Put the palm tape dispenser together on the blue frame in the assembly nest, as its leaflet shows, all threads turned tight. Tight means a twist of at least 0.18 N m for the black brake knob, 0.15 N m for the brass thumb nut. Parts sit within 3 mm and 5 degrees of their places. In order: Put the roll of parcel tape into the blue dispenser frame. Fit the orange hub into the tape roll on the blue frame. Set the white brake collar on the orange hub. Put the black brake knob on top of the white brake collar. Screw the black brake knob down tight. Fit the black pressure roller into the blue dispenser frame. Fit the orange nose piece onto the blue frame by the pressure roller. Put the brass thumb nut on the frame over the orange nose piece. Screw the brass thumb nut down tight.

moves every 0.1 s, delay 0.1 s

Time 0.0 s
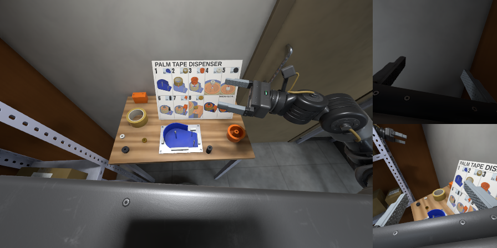C557 R526569326407507536537505593110e638592272 L371530338496550587402517486110e423461279 E503557

hold
E510491
E535468
E568436
E599408
E617391
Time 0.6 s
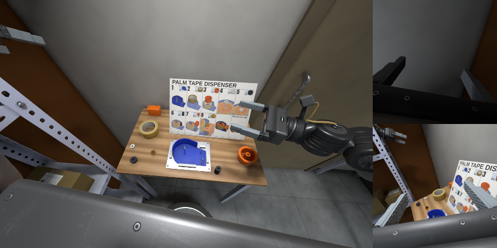C548 R542572317415507552552505585110e643595244 L391533356511550586402517503110e432464289 E513548

E618390
E600406
E567437
hold
hold
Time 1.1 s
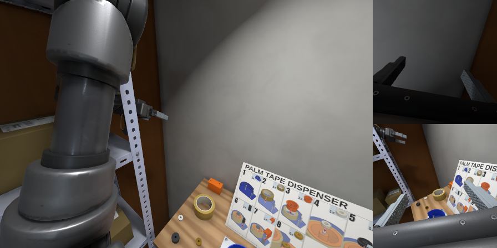C519 R579582278453507588588505547110e629605164 L469544388553550568417517553110e470474310 E543520

hold
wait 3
E501500
E512497
E538491
E571483
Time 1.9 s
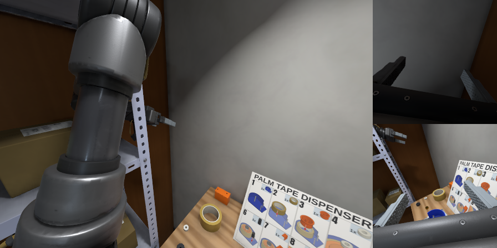C518 R581583275456507590590505543110e626606159 L475544389556550566419517556110e473475311 E546518

E600475
E616472
E613472
E593477
E560485
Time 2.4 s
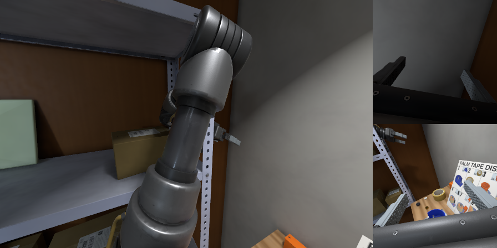C510 R593586224510507599599505490110e571609101 L563547376582550527460517590110e520478311 E577510

hold
hold
hold
hold
hold
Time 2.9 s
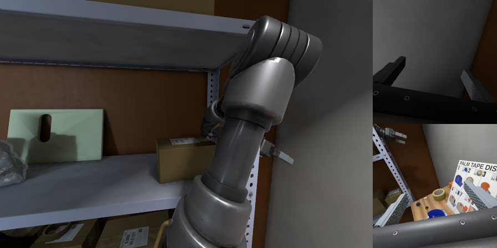C508 R592586209525507597597505475110e551610092 L585548365586550514475517595110e533479307 E586508

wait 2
L500499501499499500500
L499495504498497499500
L497490508496494497500
L495485513493491495500
L493480517491488493500
L491474521489485491500e496498496
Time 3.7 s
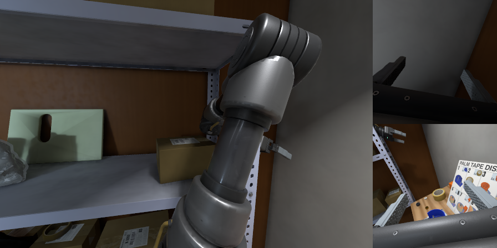C508 R592586209525507597597505475110e551610092 L584545368586548518468524592110e531478306 E586508

L489468524486482488500e496498495
L487464525484481486500e494497495
L484459525483481483500e491496495
L481456525482481481500e491496494
L478454524482481479500e491496493
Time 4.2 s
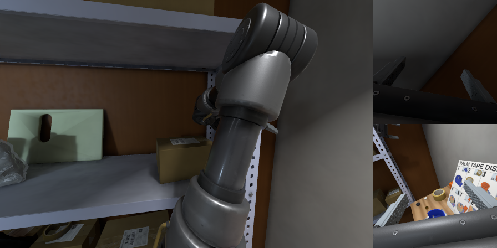C508 R592587209525507597597505475110e551610092 L577525381587533536451558565110e527476304 E586508

L477453522482483478500e491496493
L476452519481484477500e490497493
L475453516482486476500e491497493
L475455513483488476500e491497494
L475458511485490477500e492497495
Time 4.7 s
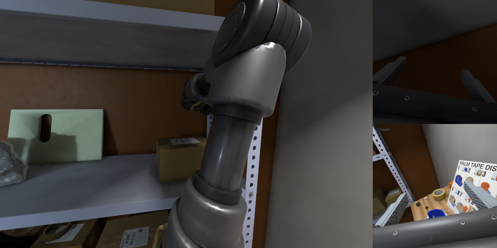C508 R592587209525507597597505475110e551610092 L565501391584514552468591527110e522475300 E586508

L477462508487492479500e493498495
L479466505488494481500e493499495
L482472503490496484500e494499496
L486478502493497487500e495499497
L490484501495498490500e497499498
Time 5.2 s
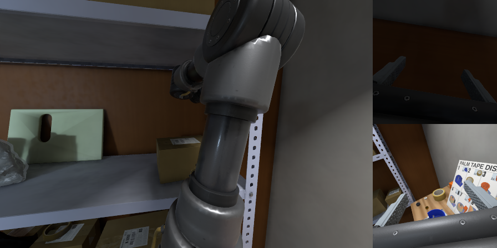C508 R592586209525507597597505475110e551610092 L554483395580499560499600503110e518474298 E586508

L494491501
L498496501499499498500
hold
L500500500500500500500
hold
